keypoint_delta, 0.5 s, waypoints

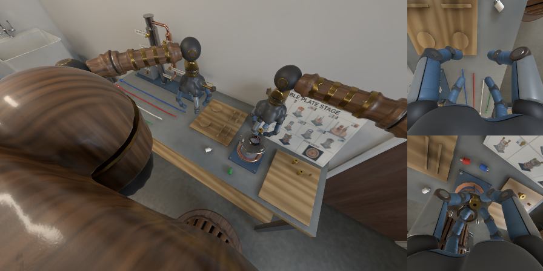R 282 584 441, 0 100 -1, 60 0 -80, 40, tips 0 -30 179, 30 0 179, 0 29 179, -30 0 179. L -50 561 593, 0 100 0, 21 0 -98, 84, tips 0 52 179, 52 0 179, 0 -52 179, -52 0 179. Camera 1610, 0 82 57, 100 0 0

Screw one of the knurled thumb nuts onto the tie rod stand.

R500500501519500476480500522t500510500i489500500m500489500r511500500 L500500500501500495499500504t500500500i500500500m500499500r500500500
